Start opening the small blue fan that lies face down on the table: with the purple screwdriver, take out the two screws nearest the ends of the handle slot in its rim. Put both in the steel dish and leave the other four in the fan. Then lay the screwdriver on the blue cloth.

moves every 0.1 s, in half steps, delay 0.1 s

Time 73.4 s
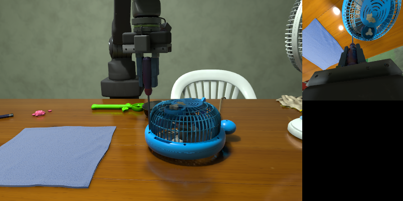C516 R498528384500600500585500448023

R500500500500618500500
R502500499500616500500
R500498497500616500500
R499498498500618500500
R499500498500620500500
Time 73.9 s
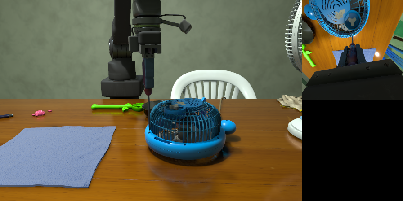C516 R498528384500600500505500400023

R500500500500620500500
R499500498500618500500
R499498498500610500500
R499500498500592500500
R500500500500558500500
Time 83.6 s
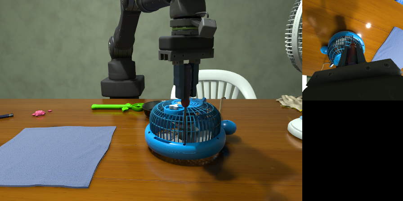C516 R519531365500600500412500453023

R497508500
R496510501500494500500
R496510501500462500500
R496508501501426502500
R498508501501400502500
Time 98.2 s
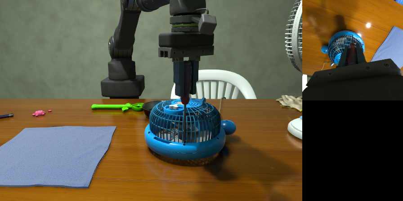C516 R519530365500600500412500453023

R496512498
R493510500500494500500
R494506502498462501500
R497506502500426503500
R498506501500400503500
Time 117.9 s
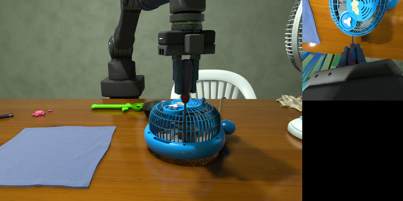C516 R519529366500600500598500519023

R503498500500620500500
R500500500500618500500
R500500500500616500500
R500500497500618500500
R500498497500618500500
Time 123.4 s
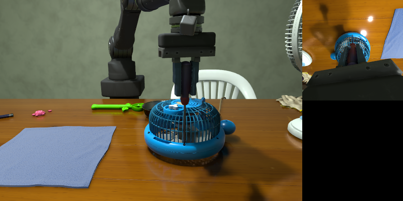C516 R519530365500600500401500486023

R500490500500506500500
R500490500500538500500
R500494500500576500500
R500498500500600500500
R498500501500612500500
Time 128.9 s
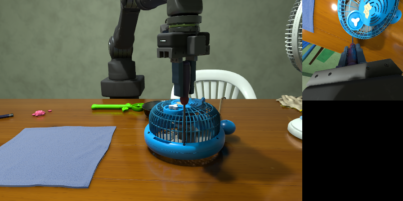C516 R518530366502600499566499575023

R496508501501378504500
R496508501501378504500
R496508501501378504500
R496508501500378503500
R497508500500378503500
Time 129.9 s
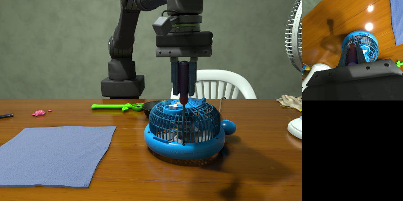C516 R518530365501600500401501512023

R501504502498442501500
R503502500501478502500
R504502499
hold
hold
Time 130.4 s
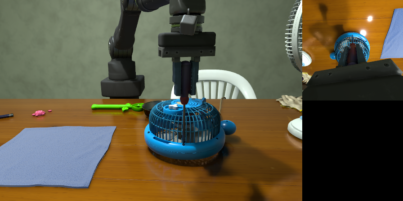C516 R518530365499600500401500486023

R500484500
R500466500
R501448502500506503500
R499444506502516509500
R489440518501536522500
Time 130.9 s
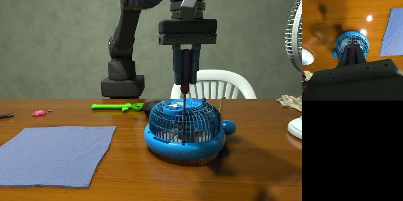C516 R519520366497600501400497491023

R472448536500554533500
R454468552496562541500
R436498561494562542500
R428520567490560543500
R424534569485554544500
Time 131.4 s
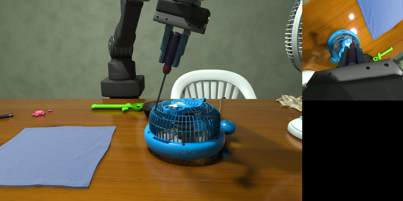C516 R508514377469595506412469537023

R425546576478544541500
R421550581473538538500
R419550583472534536500
R420554580472532533500
R415556581470528533500
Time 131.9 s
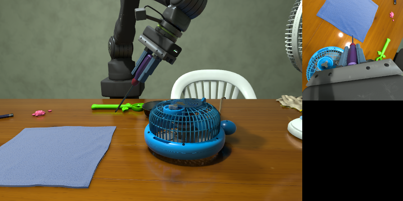C516 R486528400438578504451457576023

R415554576470526530500
R411554581468524527500
R408554584467520522500
R405550586467514520500
R400550587468512517500
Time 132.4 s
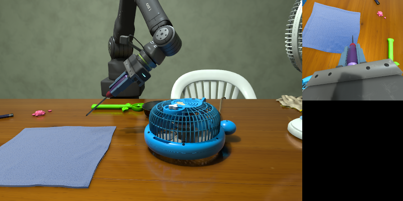C516 R463542422422562496475474593023

R402548586467508512500
R405548583467506512500
R421546571473504510500
R438544557479504508500
R466534531488504504500
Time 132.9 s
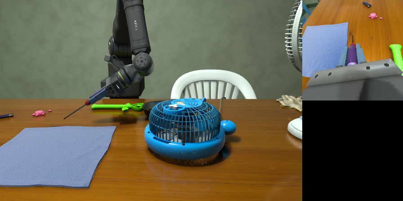C516 R441554442415551486482497598023

R485526514494502502500
R496514505
hold
hold
hold
R506516501500500500509
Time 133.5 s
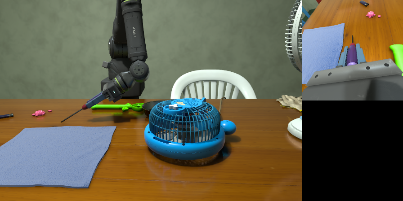C516 R439558444415550485483500598023

R514532502
R517540502
R514542502
R511542502
R508534501
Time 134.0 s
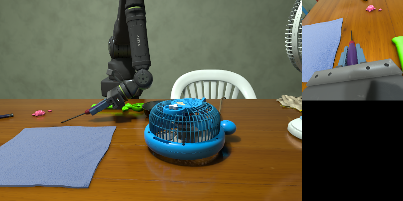C516 R442567444414549485483500598023

R507528502
R506520501
R503512500500500497500
hold
R500500500500500500500
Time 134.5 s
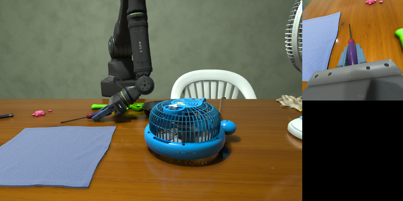C516 R443571444415550485483500598023

hold
hold
R500500500500500500511
hold
hold
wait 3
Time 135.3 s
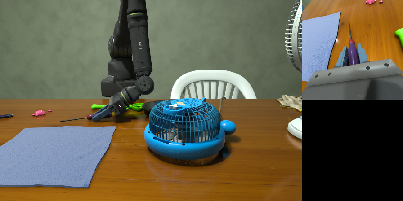C516 R443571444415550485483500598034

hold
hold
R500496500
R504480502
R508458501
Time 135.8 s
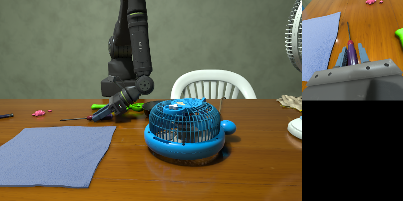C516 R443571444415550485483500598034

R511432502
R514422499500500497500
R526446481504498485500
R539482456507496470500
R556500431509494458500
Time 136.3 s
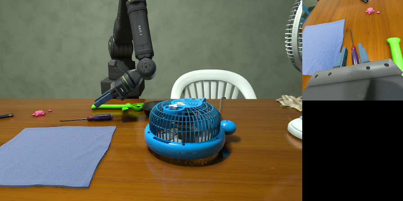C516 R448556442419556485481499598034

R571500412511492452500
R578498404512492449500
R578496404513492448500
R581496405513492448500
R583498403513494448500
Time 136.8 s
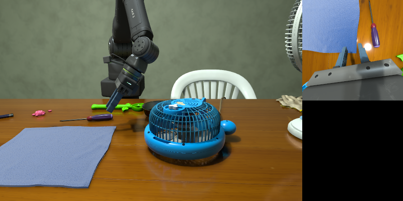C516 R467556418452587488475499597034

R584496405514496449500
R581494407516496451500
R583492403514496452500
R576494408511498462500
R564496429506500478500
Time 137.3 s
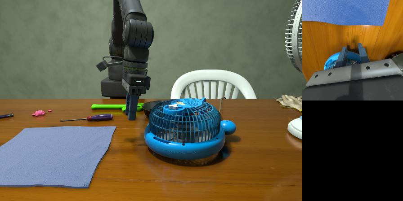C516 R488554393494600498471500596034

R550498453
R528498477
hold
hold
R500502500
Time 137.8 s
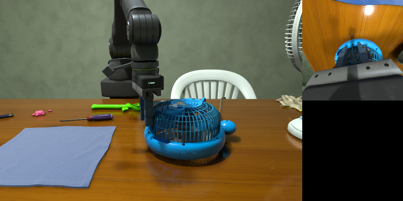C516 R496553384500600500471500596034

hold
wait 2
R500512500500500500486
R499522498
R499528498
R500526500
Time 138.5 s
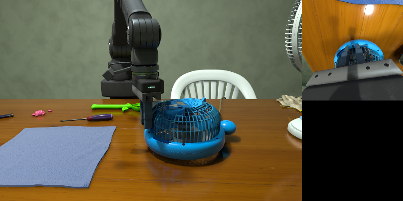C516 R496557383500600500471500596020

R501522502
R500516500
hold
R500504500
hold
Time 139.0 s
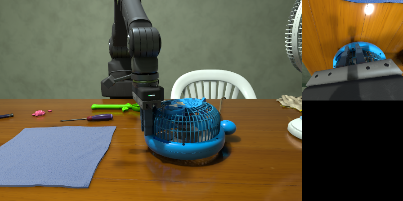C516 R496560383500600500471500596020

hold
R500502500502500499480
hold
hold
hold
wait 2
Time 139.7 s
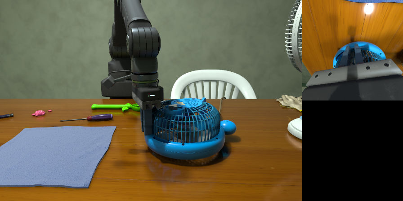C516 R496560383501600501471499596004

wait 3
R500500500
hold
R500498500
R500496500
R500494500
R500492500
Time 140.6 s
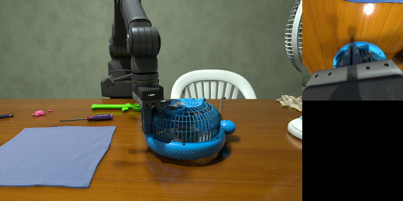C516 R496560383500600501471500596004

R500492500
R500490500
R500488500
R500488500
R500490500
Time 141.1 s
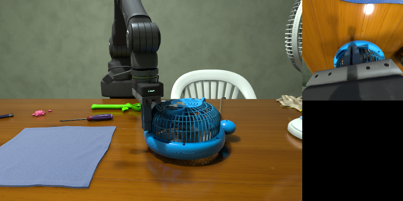C516 R496557383500600501471500596004

R500492500
R500492500
hold
hold
hold
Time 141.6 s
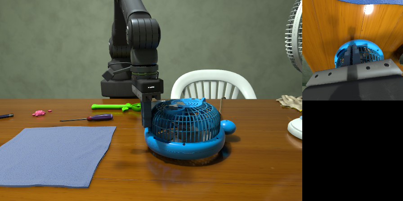C516 R496555383500600501471500596004

R500488500
R497478502
R475480516500502500500
R453492538500506500500
R450494567
R466496595
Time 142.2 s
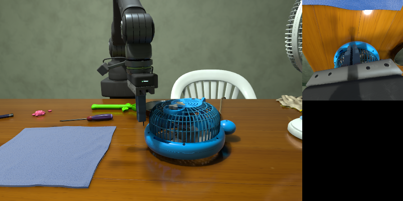C516 R490552389501600500474500596004

R495498616501496502500
R523504625501490502500
R543506628500486500500
R549506628500484500500
R550508620502482499500
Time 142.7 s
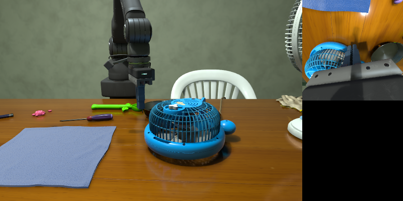C516 R494553420500600499467501594004

R548512614503480500500
R540520597503482500500
R533526578500486500500
R524536555502490499500
R515542536502492499500
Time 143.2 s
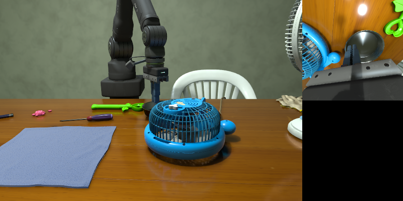C516 R505557445500600500453500588004

R508540517
R504530505
R500520500
hold
hold
